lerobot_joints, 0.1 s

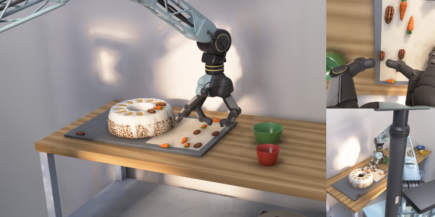R joints 26 65 18 65 -20 52 -117, 873 -249 49, 0 1 -100, -35 94 1, 26, tips 0 -25 158, 30 124 157, 0 23 160, -30 125 157. Torso joints 605. Base. Camera -303 -1434 669, 60 74 -32, 76 -64 -6
{"j1.pos": 26.4, "j2.pos": 65.4, "j3.pos": 17.9, "j4.pos": 65.3, "j5.pos": -20.3, "j6.pos": 52.2, "j7.pos": -116.6, "grip.pos": 17, "thumb_x.pos": 0.0, "thumb_y.pos": -25.5, "thumb_z.pos": 157.7, "index_x.pos": 30.3, "index_y.pos": 124.3, "index_z.pos": 156.9, "middle_x.pos": 0.0, "middle_y.pos": 23.4, "middle_z.pos": 160.2, "ring_x.pos": -30.3, "ring_y.pos": 124.6, "ring_z.pos": 156.9, "t1.pos": 605.4, "forward.pos": 0.0, "left.pos": 0.0, "turn_left.pos": 0.0}

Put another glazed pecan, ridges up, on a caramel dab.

{"j1.pos": 26.4, "j2.pos": 65.3, "j3.pos": 17.8, "j4.pos": 65.7, "j5.pos": -20.4, "j6.pos": 51.9, "j7.pos": -116.5, "grip.pos": 17, "thumb_x.pos": 0.0, "thumb_y.pos": -25.2, "thumb_z.pos": 157.8, "index_x.pos": 30.3, "index_y.pos": 124.0, "index_z.pos": 157.6, "middle_x.pos": 0.0, "middle_y.pos": 23.5, "middle_z.pos": 159.6, "ring_x.pos": -30.3, "ring_y.pos": 125.1, "ring_z.pos": 156.9, "t1.pos": 605.4, "forward.pos": 0.0, "left.pos": 0.0, "turn_left.pos": 0.0}
